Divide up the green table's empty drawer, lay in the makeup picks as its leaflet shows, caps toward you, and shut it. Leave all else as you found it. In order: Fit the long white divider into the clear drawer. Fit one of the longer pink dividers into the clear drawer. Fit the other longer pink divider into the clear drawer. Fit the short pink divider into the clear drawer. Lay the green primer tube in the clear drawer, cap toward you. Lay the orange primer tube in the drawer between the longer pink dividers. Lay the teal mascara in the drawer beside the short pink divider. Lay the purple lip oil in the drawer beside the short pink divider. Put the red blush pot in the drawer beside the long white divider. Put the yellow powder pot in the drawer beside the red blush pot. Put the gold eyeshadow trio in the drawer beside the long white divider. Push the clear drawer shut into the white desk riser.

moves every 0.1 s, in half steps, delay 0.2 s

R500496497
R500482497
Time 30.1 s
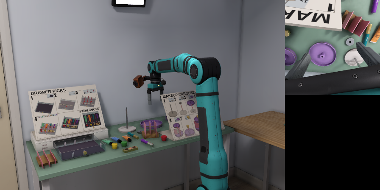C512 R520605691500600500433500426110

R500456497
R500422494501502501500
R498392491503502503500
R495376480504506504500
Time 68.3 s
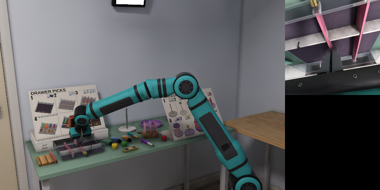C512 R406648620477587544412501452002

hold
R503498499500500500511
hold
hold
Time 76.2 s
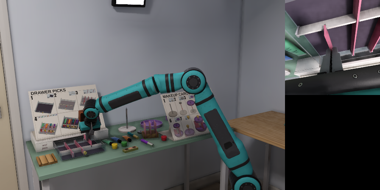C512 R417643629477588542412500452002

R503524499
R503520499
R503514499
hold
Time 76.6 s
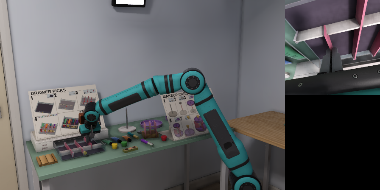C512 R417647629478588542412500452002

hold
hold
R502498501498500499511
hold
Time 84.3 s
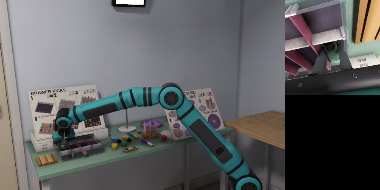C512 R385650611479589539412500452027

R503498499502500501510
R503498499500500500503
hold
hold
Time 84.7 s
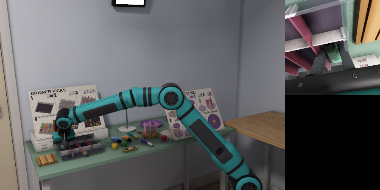C512 R386650611478589540412500452034

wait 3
R502472501
R502448501
R502420501
R508410502
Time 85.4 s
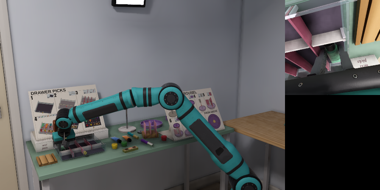C512 R385650611479589539412500452030

R538410510500502500500
R574420523500504500500
R610442533500506500500
R631464539500506500520
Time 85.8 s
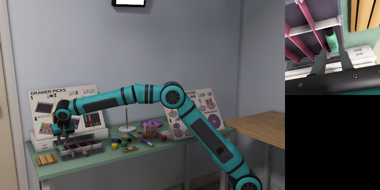C512 R386638611479589539412500452030

R643484542500506500500
R647494542498506499500
R648498544498506499500
R649500543498506499500
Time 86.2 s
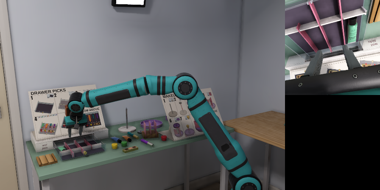C512 R405631617480589540411500455050

R648500543498506499500
R649498545498506499500
R648498543498508499500
R649498544
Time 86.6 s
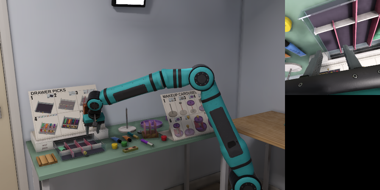C512 R428631624481590540409500458050

R648498542499506497500
R647496542499506497500
R643496542499506497500
R635496539500508500500
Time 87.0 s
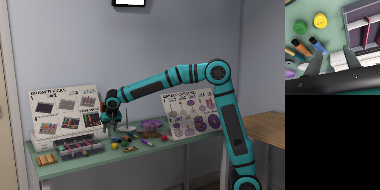C512 R451631631483590540408500461050

R614496534
R587496526
R552496516501502498500
R527498508
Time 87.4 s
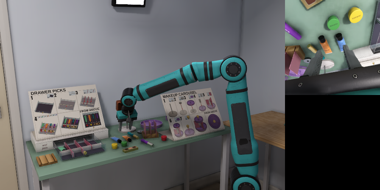C512 R473631637484590540407499464050

hold
hold
hold
R496512518
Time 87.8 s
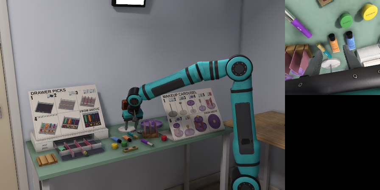C512 R479631639485590540406500465050

R488530538497500501500
R480554559
R476568570
R478576564
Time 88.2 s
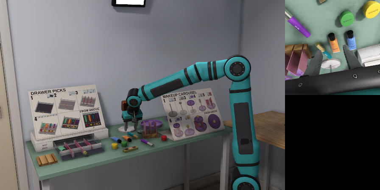C512 R478634642485591540406500465050

R483578551
R492570533
R496556516
R500536506
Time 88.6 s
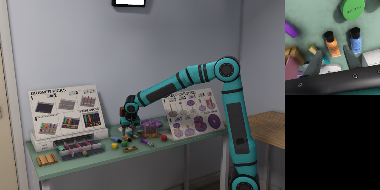C512 R474646652485591539406500465050

hold
R502504501500500500500
hold
hold
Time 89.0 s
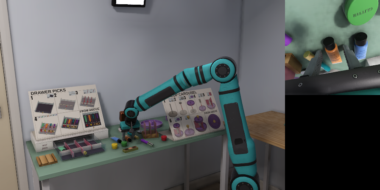C512 R474652653485591539406500465050

hold
R502496501500500500475
hold
hold
hold
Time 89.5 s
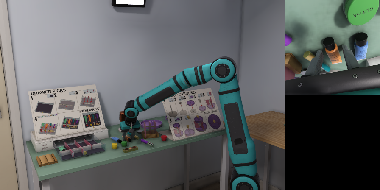C512 R474652653485591539406500465035

hold
R503496499500500500497
R503498499500500500497
R503498499500500500497
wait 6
R502476501
R500454500
R489424494
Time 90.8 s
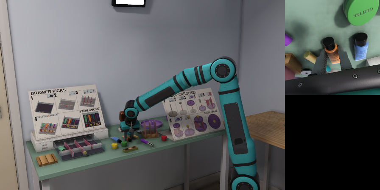C512 R474652653485591539406500465027

R473406486
R444406473502498501500
R419418461502496501500
R395440450502494501500
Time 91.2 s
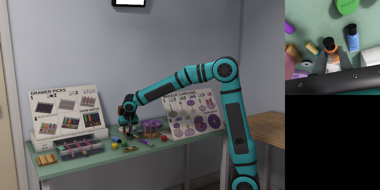C512 R471641652485591539406500465027

R384458445502494501500
R377474441502494501500
R376484439501492503500
R374494439499492502500
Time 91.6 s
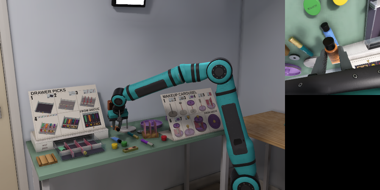C512 R455632645484590540407501462027

R374500438499492502500
R374504438499494502500
R375506437499494502500
R374508438500492500500
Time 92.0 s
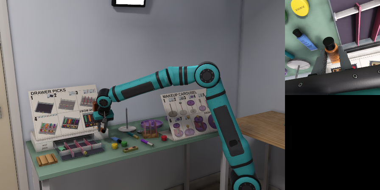C512 R434631635483590539409500459027

R376510440500492500500
R382516441500492500500
R393520447499494502500
R413522456499494502500
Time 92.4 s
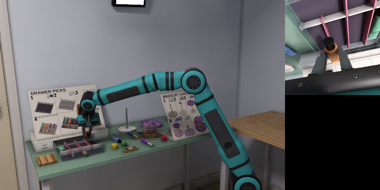C512 R414633625481590539411501455027

R436520467
R461512479
hold
hold
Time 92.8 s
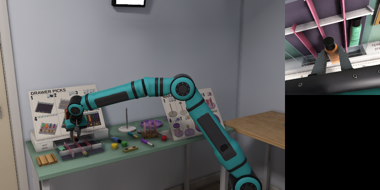C512 R400637618480590538412501453027

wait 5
R504494502
hold
hold
R503516499
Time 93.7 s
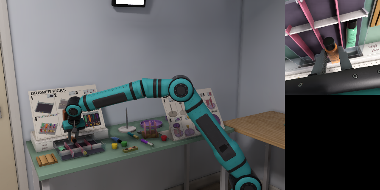C512 R398638617480590538412500452027

R503536499
R503552499
R502556501
R502548501
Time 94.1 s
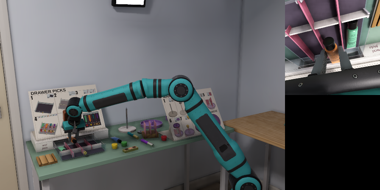C512 R398640618480590538412500452027

R504540500
R503526499
hold
hold
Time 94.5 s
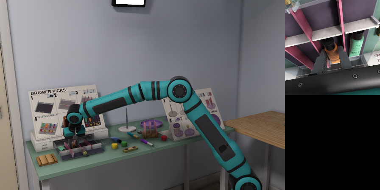C512 R398648618480590538412500452027

hold
hold
R502498501500500500504
hold
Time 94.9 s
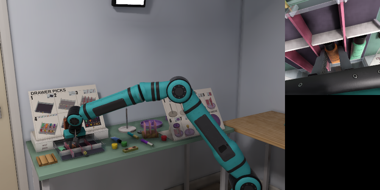C512 R398650617480590538412500452027

hold
hold
hold
R503472499
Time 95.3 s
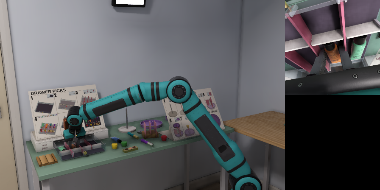C512 R398650618480590538412500452031

R503448499
R504422500
R510410503
R535410519498498499500
R569418537496498498500
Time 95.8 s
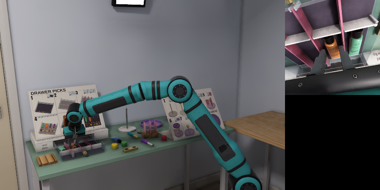C512 R398645617480590538412500452031

R601440553497496496500
R621464562497496496510
R631482568497496494500
R634492571
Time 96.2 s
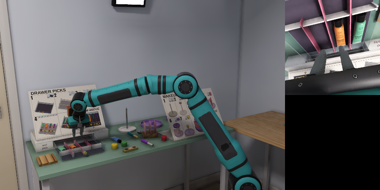C512 R406632622480591536413500451031

R636496573497498494500
R636498572497496494500
R637496571497496494500
R637496571497496494500
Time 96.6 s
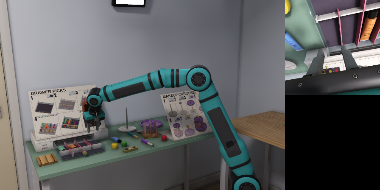C512 R427630633482592535414502450041

R637494571
R635494570499496495500
R635494571497496493500
R634494572
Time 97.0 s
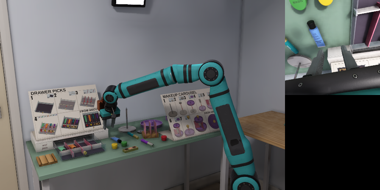C512 R448630645484593532415504448041

R631494569497498493500
R624494565499498494500
R603494554499498494500
R580496542
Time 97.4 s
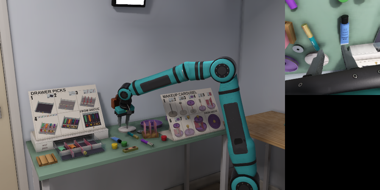C512 R470630656486594531416505446041

R548496525
hold
R511496502
R504496501
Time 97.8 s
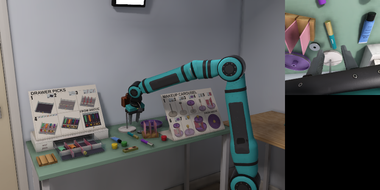C512 R484629664488595530417507445041

hold
hold
R493516514
R483536529498502499500
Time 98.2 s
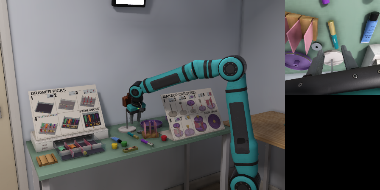C512 R485629664488595530417507445041

R473564545
R469582551498504499500
R472588546
R479586536
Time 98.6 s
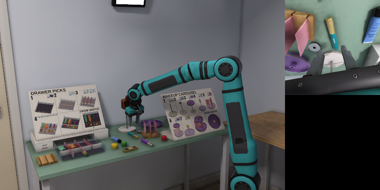C512 R482636669489595529416507446041

R488572523
R495556511
R500536504
hold
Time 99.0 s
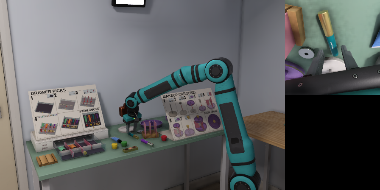C512 R478649675490595529416507447041

hold
hold
hold
R501498498500500500474
hold
